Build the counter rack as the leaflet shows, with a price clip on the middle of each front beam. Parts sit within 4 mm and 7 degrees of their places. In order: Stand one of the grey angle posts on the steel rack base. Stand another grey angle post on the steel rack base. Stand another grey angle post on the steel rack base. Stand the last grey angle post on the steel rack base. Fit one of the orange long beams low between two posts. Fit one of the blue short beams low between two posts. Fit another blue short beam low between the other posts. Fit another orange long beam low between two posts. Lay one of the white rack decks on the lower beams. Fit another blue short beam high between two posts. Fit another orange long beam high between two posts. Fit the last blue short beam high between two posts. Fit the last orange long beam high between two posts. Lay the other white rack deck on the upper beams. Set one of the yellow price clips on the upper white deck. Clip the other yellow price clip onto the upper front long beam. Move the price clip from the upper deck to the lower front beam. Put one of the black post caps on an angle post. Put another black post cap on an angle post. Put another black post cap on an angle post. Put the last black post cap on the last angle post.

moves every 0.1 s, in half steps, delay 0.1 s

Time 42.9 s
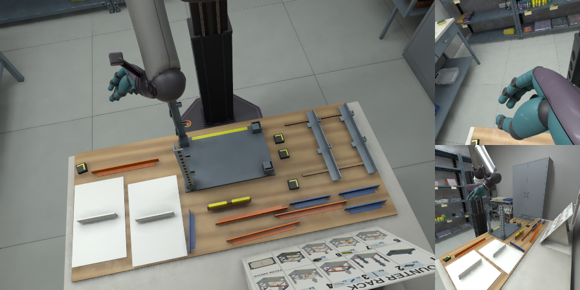C561 R419664378425564487493512599016t515531624i524562626m506562625r490540566l479539559e454558405

B500464500
B500477499
B500490500
hold
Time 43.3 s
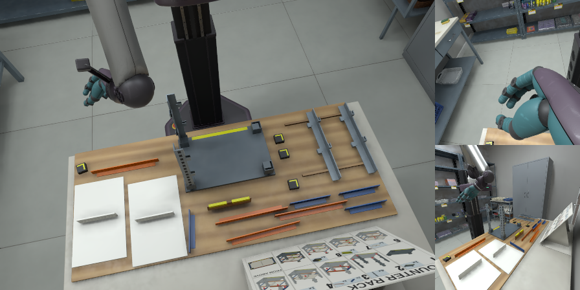C561 R406664375425564487493512599016t515531624i524562626m506562625r490540566l479539559e438558402

hold
hold
hold
hold
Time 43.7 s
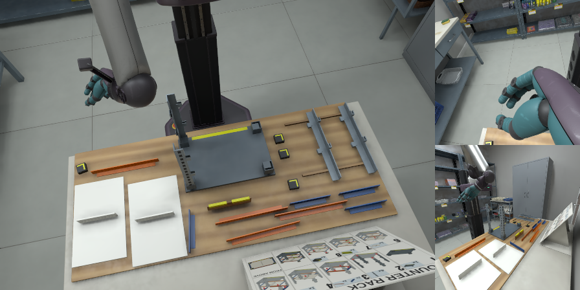C561 R407664375425564486493512599016t515531624i524562626m506562625r490540566l479539559e437558402

hold
hold
R539498504499508491500
R577496505500518481500
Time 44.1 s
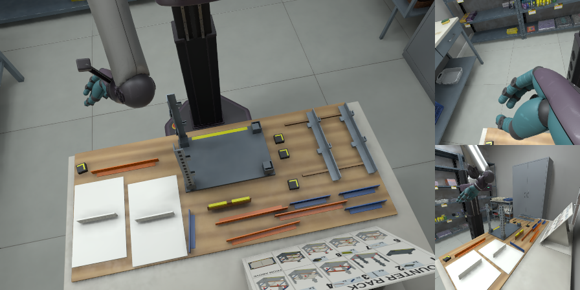C561 R407664375425564487493512599016t515531624i524562626m506562625r490540566l479539559e437558402

R613494504499526472500
R625494506499528470500
R631494506498530468500e503500499
R633496507496530467500e498502499
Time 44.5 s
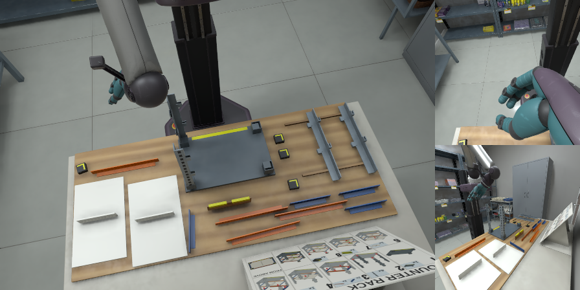C561 R426664376434575496509513599016t515531624i524562626m506562625r490540566l479539559e439557402

R633496507494532466500
R633496507494532466500
R635496507492532466500
R634496509490532467500
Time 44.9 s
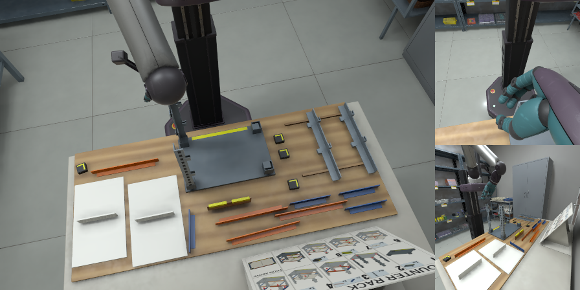C561 R450664377450587505530512595016t515531624i524562626m506562625r490540566l479539559e439557402

R633496511490532467500
R632496510487532468500
R632498510486530468500
R633498511485530470500
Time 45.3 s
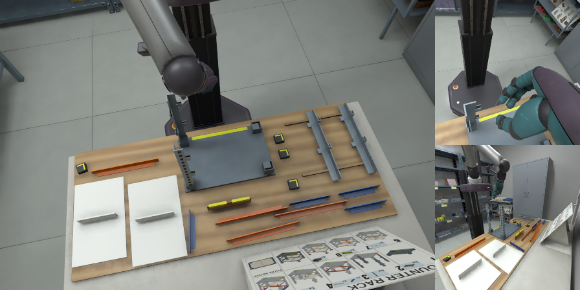C561 R477664378471595506551511585016t515531624i524562626m506562625r490540566l479539559e439556403

R633498511483532469500
R635498512482532471500
R633502513480532472500
R631510512480530472500
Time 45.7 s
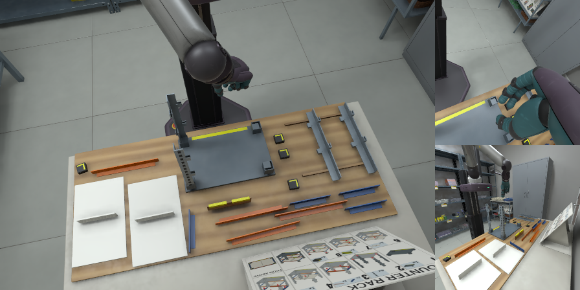C561 R498664379486599501566509575016t515531624i524562626m506562625r490540566l479539559e440555403

R626528513479530474500
R622548513479528476500
R612570512477526480500
R604586512478524484500
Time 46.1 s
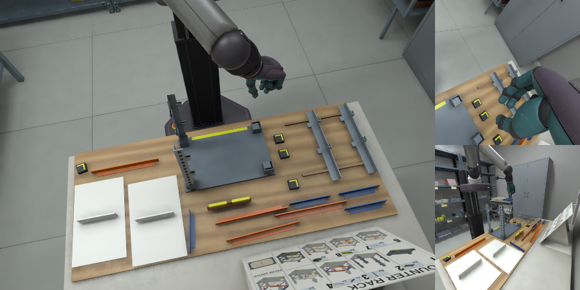C561 R523672381500599488580507560016t515531624i524562626m506562625r490540566l479539559e445559398

R597596512480522485500
R593600512479522487500
R591602512479522487500
R590602513479520487500
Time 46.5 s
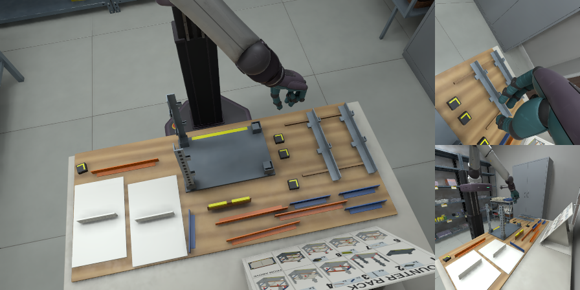C561 R540689382505597476588507548016t515531624i524562626m506562625r490540566l479539559e457570389

R590602513479520487500
R589604513479520487500
R589604511479520487500
R589604511479520487500
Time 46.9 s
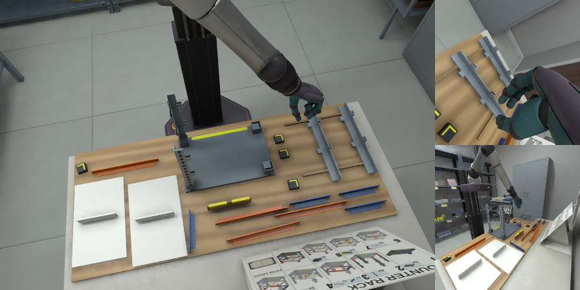C561 R556706383509593465593505536016t515531624i524562626m506562625r490540566l479539559e475585383

R589604511479522489500
R589602511479520489500e601616506
R578592512480518489500
R564578509482516490500
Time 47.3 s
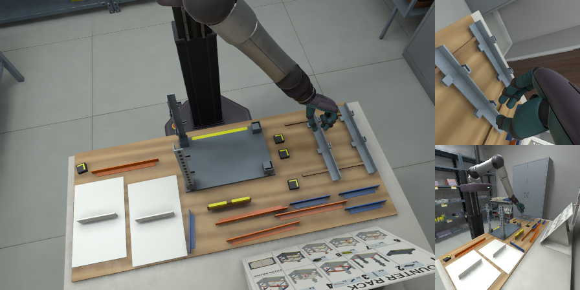C561 R570722383510588454597503526016t515531624i524562626m506562625r490540566l479539559e489599383

R540550507
hold
hold
hold
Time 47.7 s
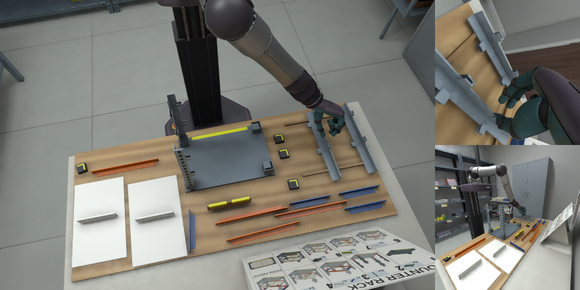C561 R577730384510585448598501520016t515531624i524562626m506562625r490540566l479539559e498612385

hold
hold
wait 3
R497520501499500497500
R497540501
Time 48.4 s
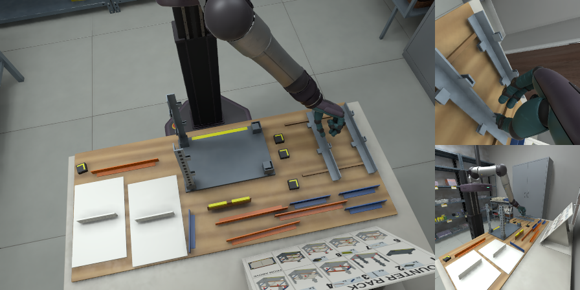C561 R577730384510585448598501520016t515531624i524562626m506562625r490540566l479539559e498612385

R497554501
R497548501
R497532501
R497514501
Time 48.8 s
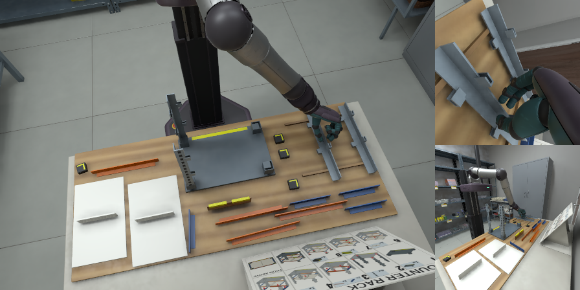C561 R577740384511585448598500520016t515531624i524562626m506562625r490540566l479539559e498621386

hold
hold
Rt500505500i500494500m500495500
hold
Rt500505500i500493499m500495500
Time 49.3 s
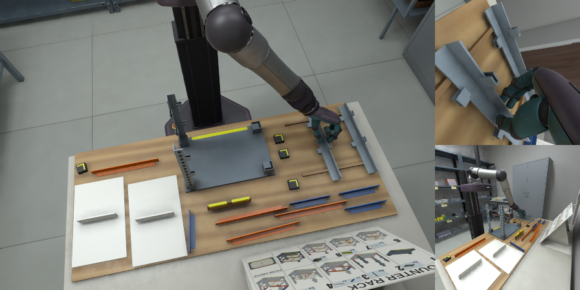C561 R577740384511585448598500520012t515533624i524559626m506560625r490540566l479539559e498622386

Rt500505500i500493499m500495500
Rt500504500i500494500m500495500
Rt500505500i499500500m500495500
Rt500502499i499498499m500500499
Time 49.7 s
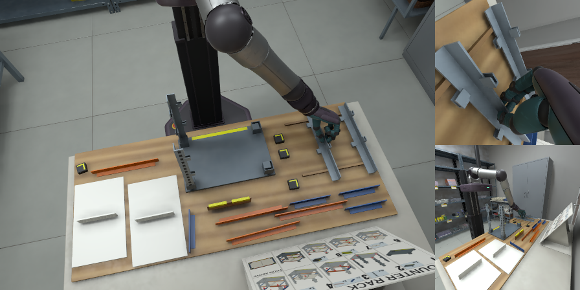C561 R577740384511585448598500520001t515538625i524554626m506555625r490540566l479539559e498622386

Rt501506498i499496498m500499499r500500499l500500499
R497496501t501508497i499495498m499498498r500500497l501500497
R499478502
R499458502i499495498m500496498r500500497
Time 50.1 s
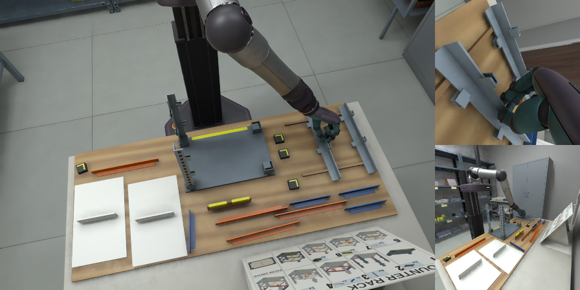C561 R577740384511585448598500520000t515539624i524553625m506554625r490540564l479539558e498621386

R500444500r500500497l501500497e498450493
R497444501e494454494
R497460501m499497499r500500497e493470496
Rr500501497l500501498e499484497
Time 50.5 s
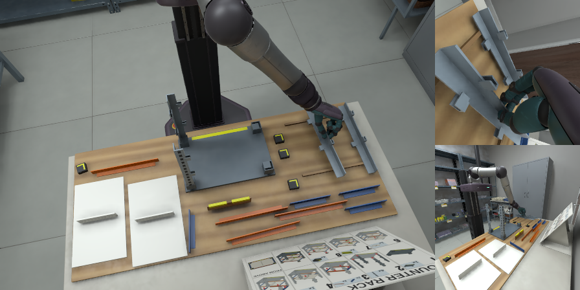C561 R577731384511585448598500520000t515539624i524553625m507554625r490540561l479539555e497613385

hold
hold
Ri499496499r500501498l500501499
hold
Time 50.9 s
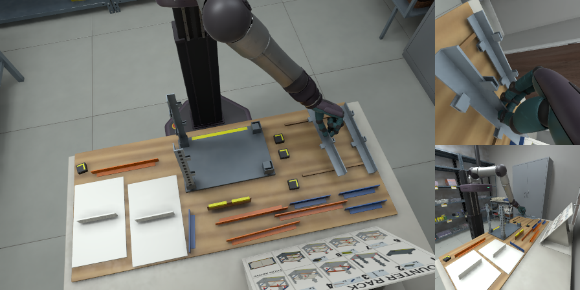C561 R577730384511585448598500520000t515539624i524553625m506554625r490541559l479540553e497613385

hold
R482466503511500504500r499501499l500501499
R467432504525500506500
R453398503537502508500
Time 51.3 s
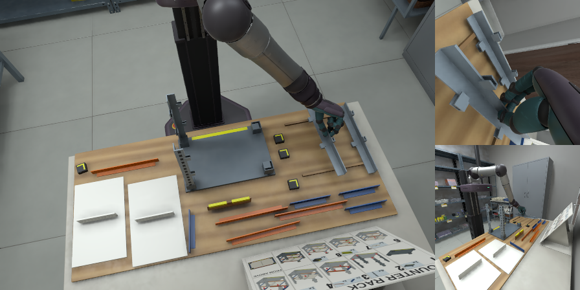C561 R577729384510586449598500520000t515539624i524553626m506554625r490542557l479541552e497611385

R443388506543502510500
R441384506545502511500
R441386507546502513500
R443390506546502513500
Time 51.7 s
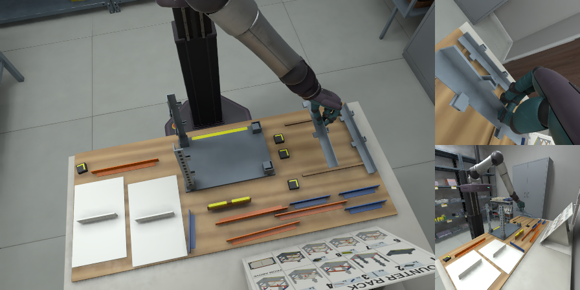C561 R568712386505595470598501519000t515539624i524553626m506554625r490542557l478542551e487590384

R443400506547502511500
R443426506547500511500
R441454506547500511500e464472507
R442478504547502511500
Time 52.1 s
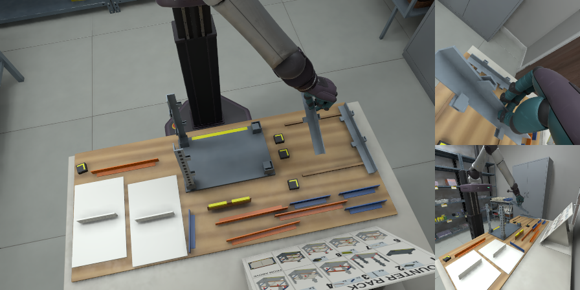C561 R557694388497600501598503519000t515539624i524553626m506554625r490542557l478542551e476573388

R442492504547502511500
R441498506547502511500
R443500506545500511500
R441502506545502511500
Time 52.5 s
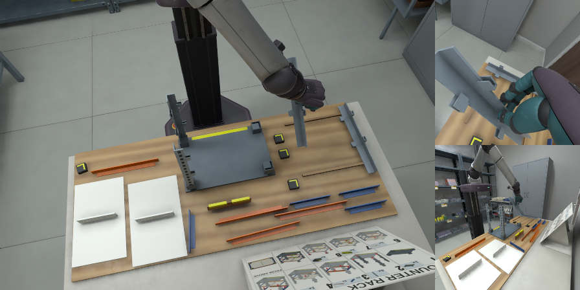C561 R548692389491596525598504519000t515539624i524553626m506554625r490542557l478542551e473575387

R443502506545502511500
R443502506545502511500
R443502506545502511500
R442502508546500509500
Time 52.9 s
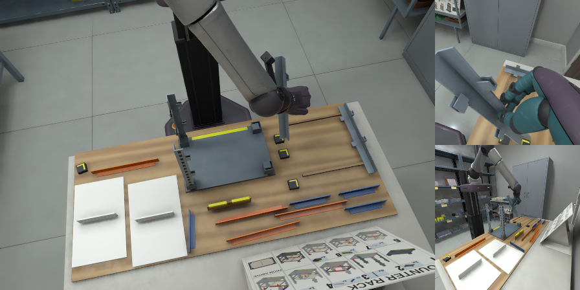C561 R537693391486584553598505519000t515539624i524552626m506554625r490542557l478542551e469583384

R442504508547500510500
R442504508545500511500
R449508506541502510500
R462524506529502508500
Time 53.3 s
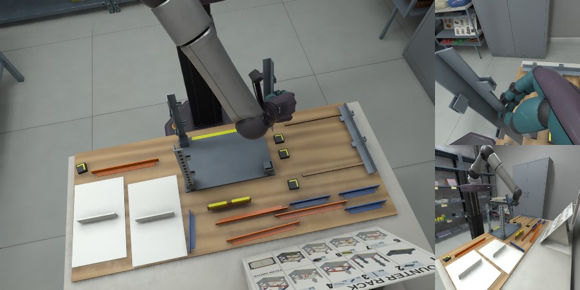C561 R528693393482567572598505520000t515539624i524552626m506554625r490542557l478542551e468590382

R475540504518500504500
R488534504
R494518504
R499504504500500500500
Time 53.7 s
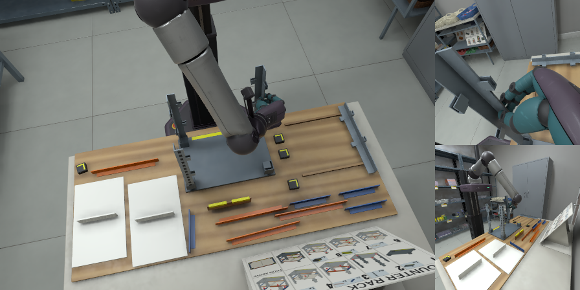C561 R523698394480556580598506520000t515539624i524552626m506554625r490542557l478542551e467600381

hold
hold
R498500499505504504500t500508497i499496498r500501500
R498500499511508506500
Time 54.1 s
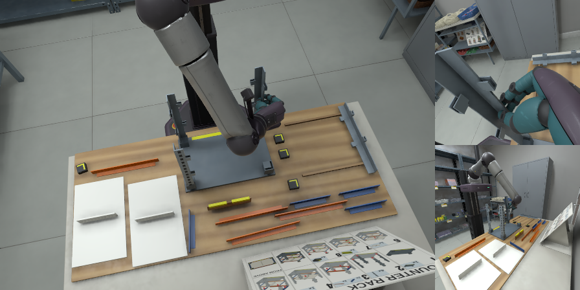C561 R523698394480556581598506520000t515539624i524552626m506554625r490542557l478542551e467600381

R498504499511508506500
R497504501
hold
hold
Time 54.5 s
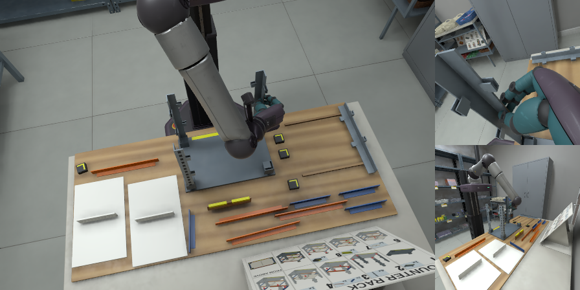C561 R523699394482551584598507517000t514539624i524552625m506554625r490543557l478542551e467603380

hold
hold
R499496504494504500500
R499494504489508503500
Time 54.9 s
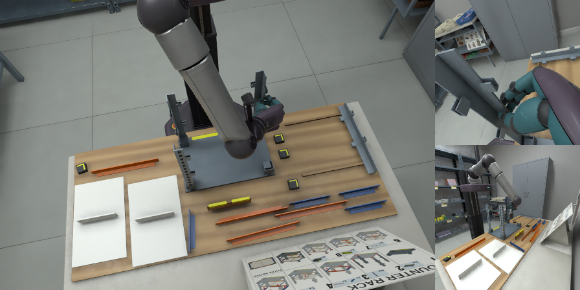C561 R523699394482551584598508516000t514539624i524552625m506554625r490543557l478542551e467603380

hold
R497500503
hold
hold
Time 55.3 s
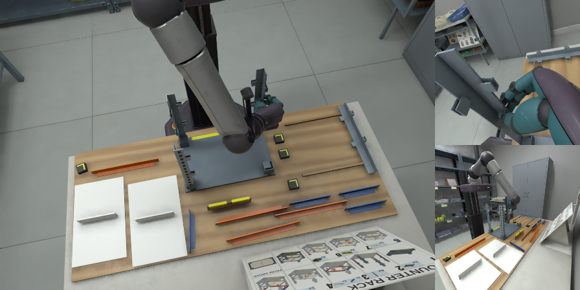C561 R523699394484555582599509513000t514539624i524552625m506554625r490543557l478542551e466599381

hold
hold
R499504502
R499510504
hold
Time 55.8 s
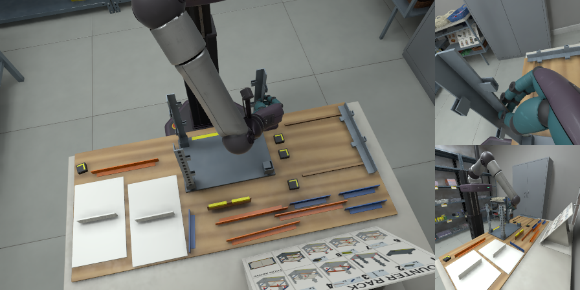C561 R523699394484555582599509513000t514539624i524552625m506554625r490543557l478542551e466600381

Rt502508498
R497500501
hold
hold
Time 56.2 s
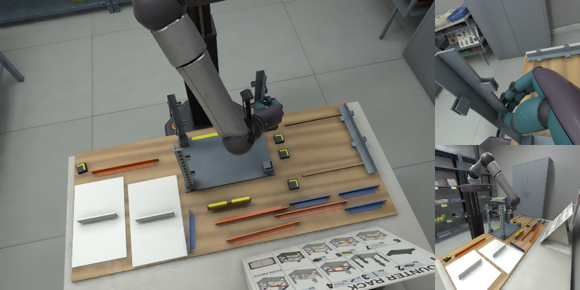C561 R523701395484555582599509513000t514539624i524552625m506554625r490543557l478542551e466601381

R499514502
R499530502500498500500
R499538502
R500534500
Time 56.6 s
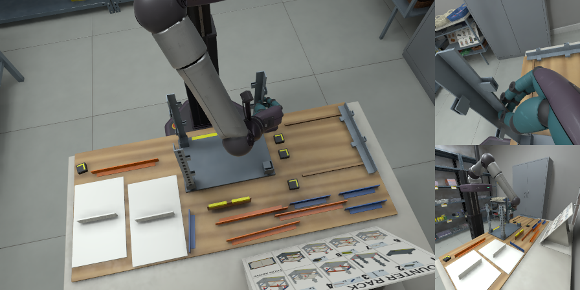C561 R523703395484555582599509513000t514539624i524552625m506554625r490543557l478542551e467603380

R499522502500498500500
hold
hold
hold
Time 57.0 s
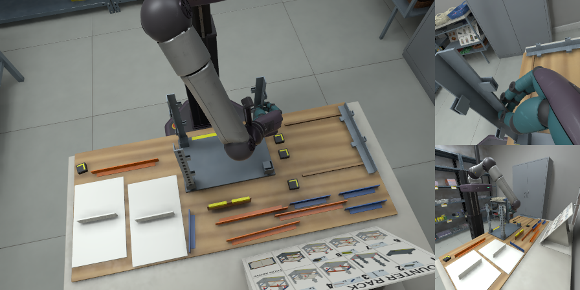C561 R523708394483554582599509514000t514539624i524552625m506554625r490543557l478542551e468608380

Rt501506498i499497499m500497499
Rt500502500i500499500m500499500
Rt500499500i500501500m500501500
Rt500497500i500503500m500503500
Rt500495500i500505500m500505500
R497500501t501493500i500509500m500507500r500500503l500499501
Rt501495500r500498506l501498505
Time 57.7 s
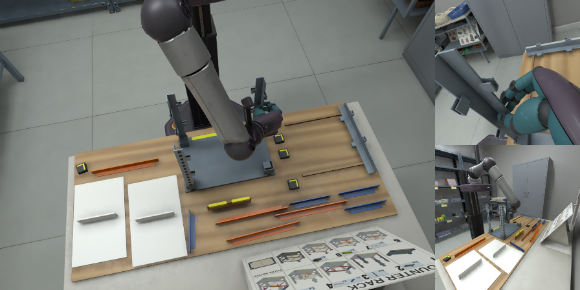C561 R523708394483555582599509514005t514536625i524555625m506557625r490543557l478542551e468607380

Rr500499504l500499504
Rr500497504l500499503
Rr500498503l500500502
R499496497r500499503
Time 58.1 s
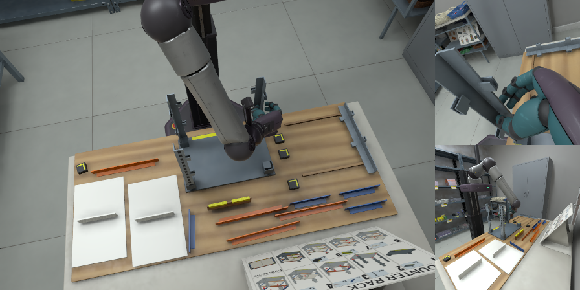C561 R523708394483555582599509514016t515531624i524562625m506562625r490540563l478540556e468608380

R504480476r500500502l500500502
R509460454r500500502
R511432449l500500502
R508410458l501500501
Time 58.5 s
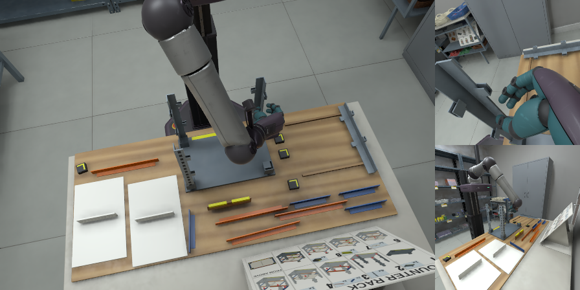C561 R524702388483555582599509514017t515531625i524562625m506562625r490540566l478540558e469605380

R503390478r500501500l501500501
R501378492
R500374500l500499501e489398520
R497374501
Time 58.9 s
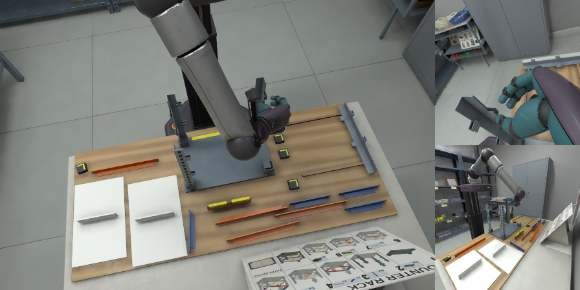C561 R525685385483555582599509514017t515531625i524562625m506562625r490540566l479540559e467594381

R497388503
R499406502
R499440504
hold
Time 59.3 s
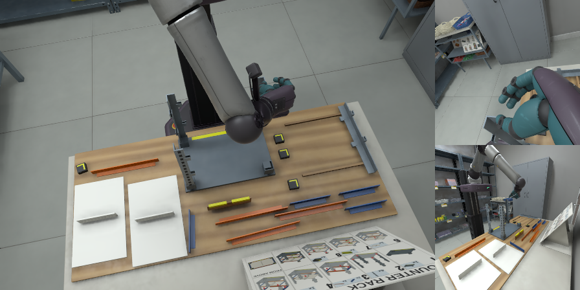C561 R525666385483555582599509514017t515531625i524562625m506562625r490540566l478539560e466578385

R497492501
hold
hold
hold
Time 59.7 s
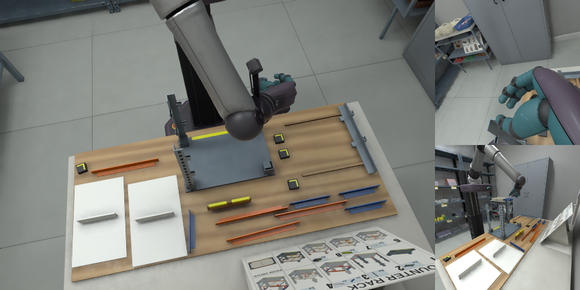C561 R525664385483555582599509514017t515531625i524562625m506562625r490540566l478539560e465576386

hold
hold
R497500503
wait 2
B500505500
B500517500
B501532501
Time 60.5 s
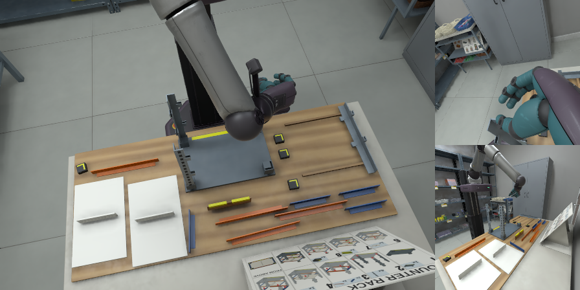C561 R525664385483555582599509514017t515531625i524562625m506562625r490540566l478539560e466576386

B501542501
B501544501
B501536501
B500520501
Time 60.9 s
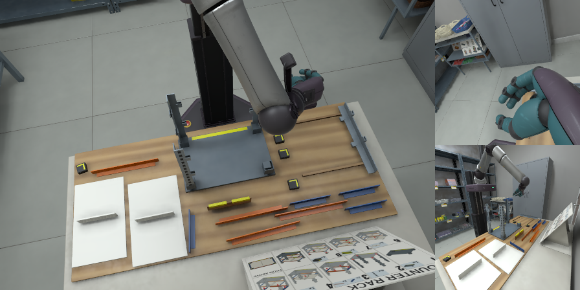C561 R544665389483555582598510515017t515531625i524562625m506562625r490540566l478539560e481576389

hold
hold
hold
hold
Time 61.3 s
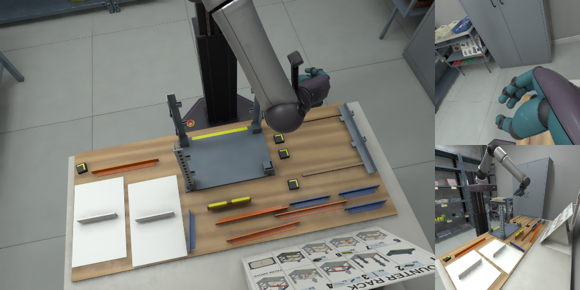C561 R545664389483555582599509514017t515531625i524562625m506562625r490540566l478539560e486576390

hold
hold
hold
hold
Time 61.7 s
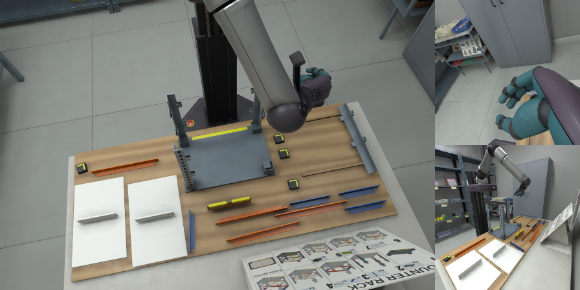C561 R546665389483555582598509515017t515531625i524562625m506562625r490540566l478539560e486576390

R511512504488498498500
R528526505474498496500
R542540508461496496500
R546546507456496494500
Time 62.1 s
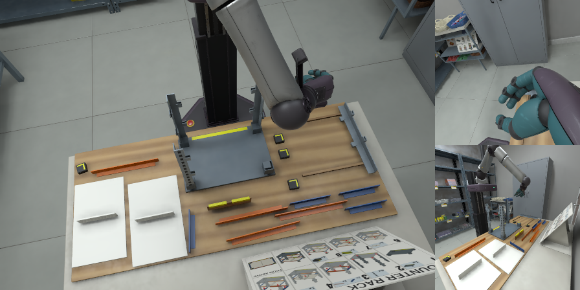C561 R549668389483562577598509515017t515531625i524562625m506562625r490540566l478539560e487575390

R548548508454496493500
R550550508452496492500
R548550508452496492500
R550550508452496492500
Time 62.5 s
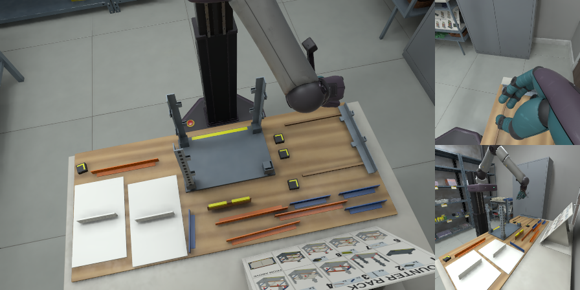C561 R559679390484583554598510515017t515531625i524562625m506562625r490540566l478539560e492571392

R548550508452496492500
R547550510453496490500
R547550510453496490500
R547552510453496490500
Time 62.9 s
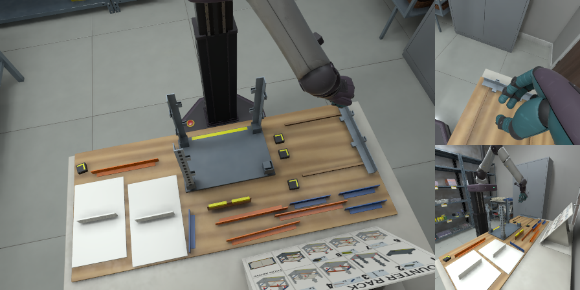C561 R567687390486594531598510514017t515531625i524562625m506562625r490540566l478539560e496570393

R547552510453496490500
R547554510453496490500
R547554510453496490500
R547556510453494489500
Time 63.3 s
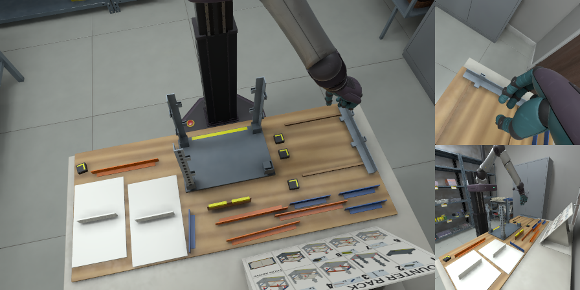C561 R576697390491600504599509515017t515531625i524562625m506562625r490540566l478539560e501572393

R547554510453494489500
R546556509453496489500
R546556509453496489500
R546556509453496489500e562570498
